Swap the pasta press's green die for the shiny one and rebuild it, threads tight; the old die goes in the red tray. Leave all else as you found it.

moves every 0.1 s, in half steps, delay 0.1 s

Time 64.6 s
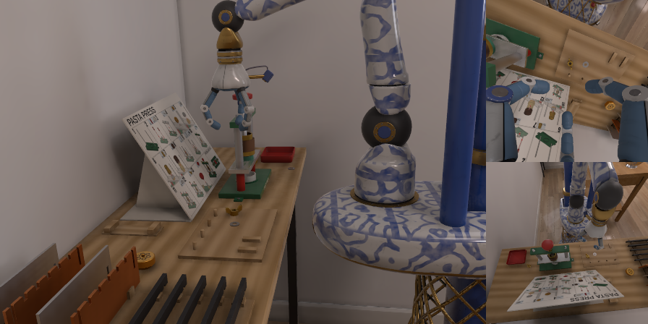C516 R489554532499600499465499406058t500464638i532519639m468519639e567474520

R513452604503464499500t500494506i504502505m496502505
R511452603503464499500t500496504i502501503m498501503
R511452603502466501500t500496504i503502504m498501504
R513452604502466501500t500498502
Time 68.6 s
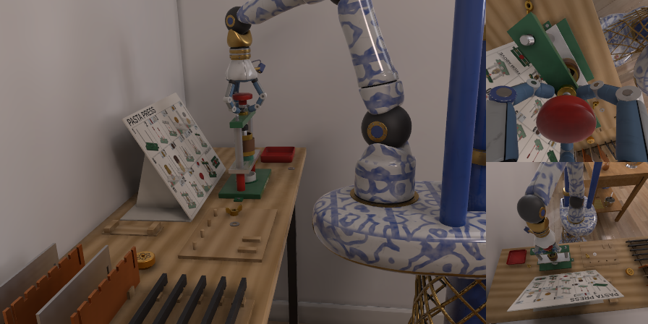C516 R495558585500600500532500405032t500473633i520511633m481511633e556478535

Rt500505500i495498500m505497500
Rt500504500i496497500m505497500
Rt500504500i496497500m505497500
Rt500504500i496497500m505497500
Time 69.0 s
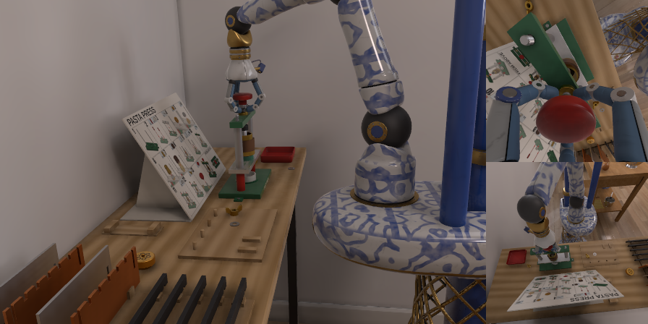C516 R495558585500600500532500405020t500479633i515509633m487508633e556478535

Rt500505500i500500499m505497500
Rt500501499i498499499m502499499
Rt500505496i491495494m508495493
Rt500510492i484491488m514492487
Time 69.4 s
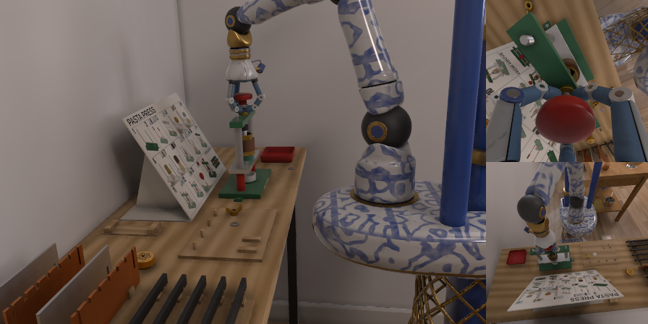C516 R495558585500600500532500405015t500482633i514508633m490506634e556478535

Rt500514490i481489484m518490483
Rt500513492i483491486m517491486
Ri483491486
hold
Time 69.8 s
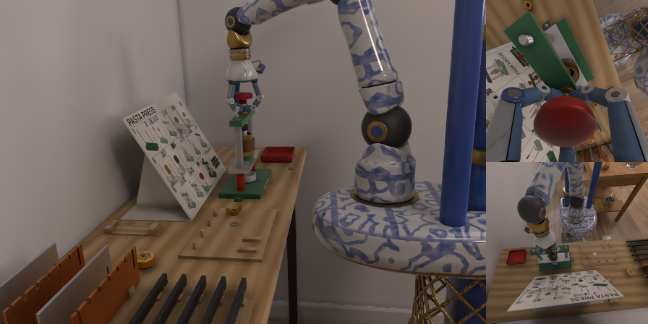C516 R495558584500600500532500405007t500486631i510505631m493504631e556478535

Rm517491485
Ri482490485
R500488500
R500478500
R500472500
R500472500
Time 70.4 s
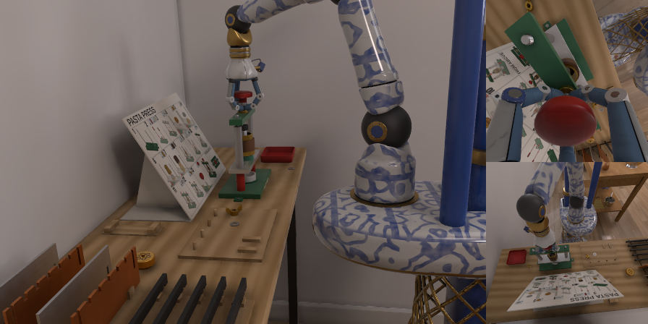C516 R495556584500600500531500405006t500486631i510505631m493504631e556478535

R500474500
R500474500
R500472500
R500470496500502500500
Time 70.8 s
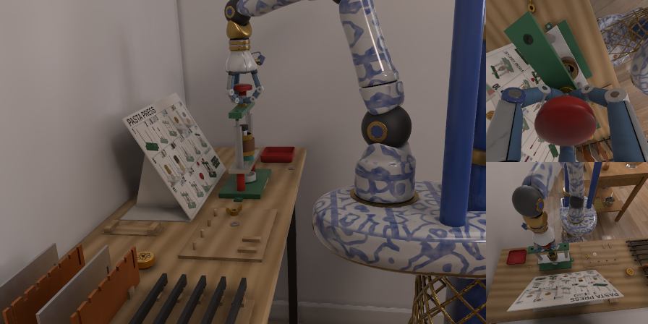C516 R495551585500600500531500405006t500486631i510505631m493504631e557478534

R495472484500508500500
R486472470500514500500
R476478451500520500500
R470488437500524500500
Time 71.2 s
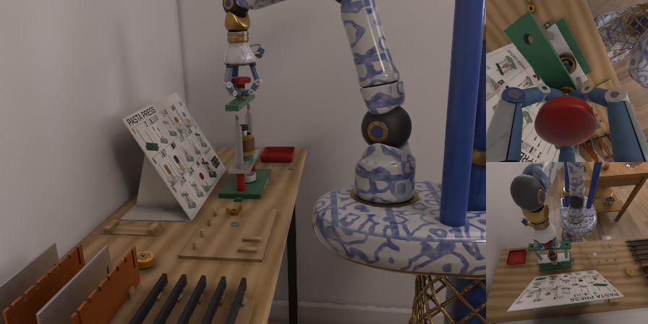C516 R493546581500600500526500404006t500486631i510505631m493504631e558477533

R463496424500526500500
R460500421497526501500
R460502418497526501500
R460502416500528500500
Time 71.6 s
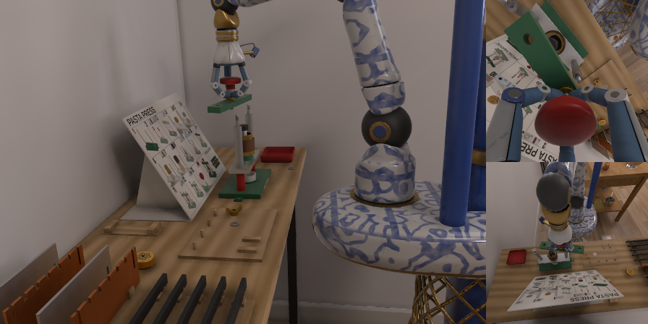C516 R486545567500600500508500400006t500486631i510505631m493504631e557477529

R459502415500528500500
R458504417497526501500
R455504422497526501500
R450504424498526499500
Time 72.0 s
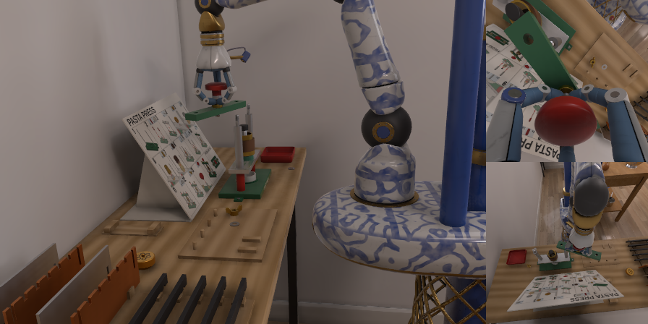C516 R477546549500600500488500401006t500486631i510505631m493504631e554477526

R442502429500526500500
R438504434500526500500i482491484
R432504440499526502500
R429504442499526502500
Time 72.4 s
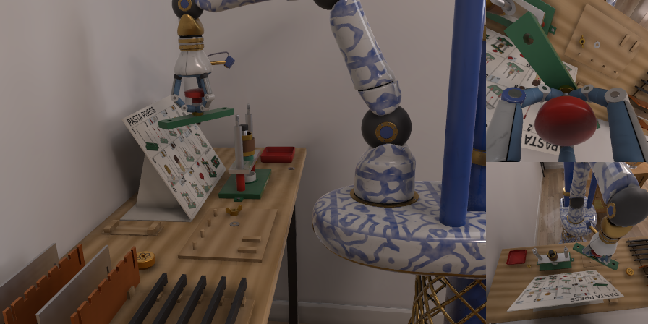C516 R465547534501600501469501405006t500486631i510505631m493504631e545480525

R427504446499528502500
R427504446499528502500
R429504447499526502500
R430506448498526499500
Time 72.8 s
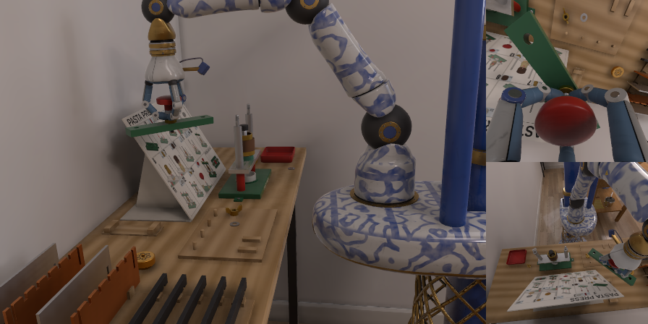C516 R449549522500600501451501413006t500486631i510505631m493504631e530488522

R436514453500526500500
R444526460499526502500
R458536469499526502500
R468546479499526502500
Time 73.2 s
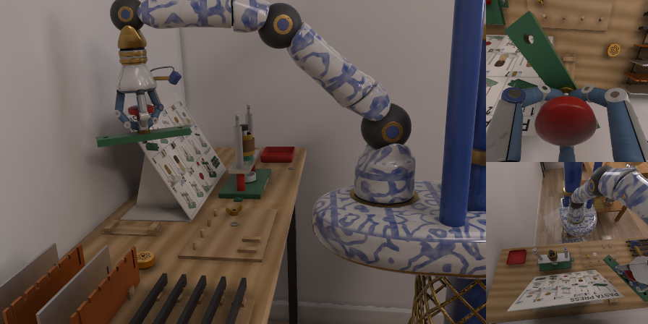C516 R436552512501600500435501424006t500486631i510505631m493504631e515500518

R480558487499526502500
R489570492499526502500
R496580498500526500500
R500584500500526500500
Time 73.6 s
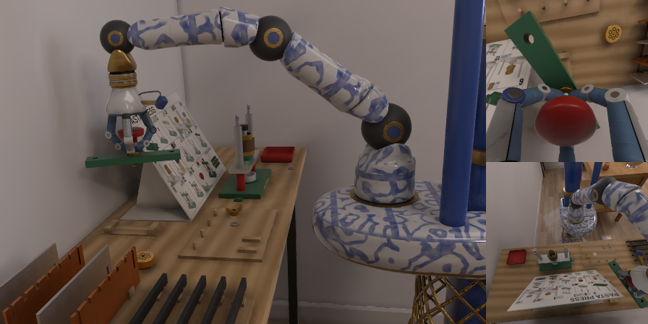C516 R430565509500600500422500438006t500486631i510506631m493504631e511505516

R502584501499526502500t500511493i481492484m518492485
R502582501499526502500
R502572501500526500500
R502560501500526500500
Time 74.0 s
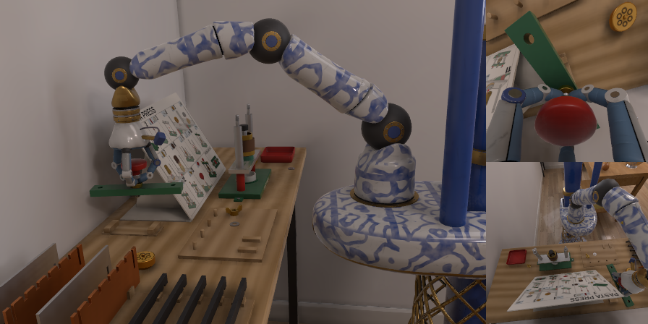C516 R430584509500600500411500454006t500486631i510506632m493504631e510507515

R502542501500520500500
R502528501500512500500
R500512500500506500500
R500500500
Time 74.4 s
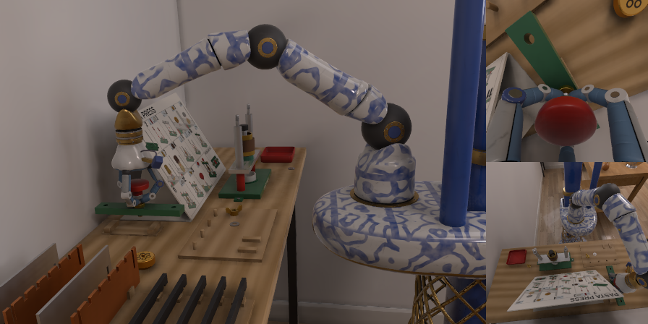C516 R430595509500600500405500467006t500486631i510506632m493504631e508509514

hold
hold
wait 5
R502508505
R501520512
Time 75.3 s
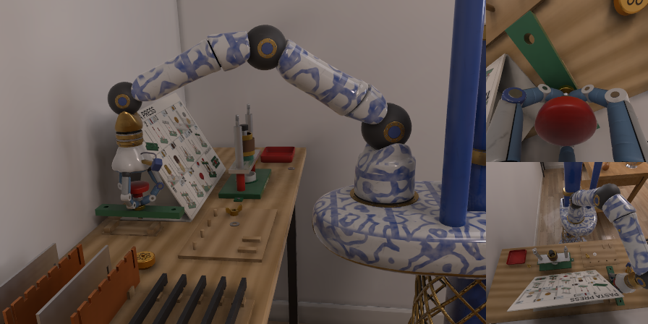C516 R430595509500600500405500468006t500486631i510506632m493504631e508510514

R499530511
R500530504
R502526501
R502516501i481492483m518493484
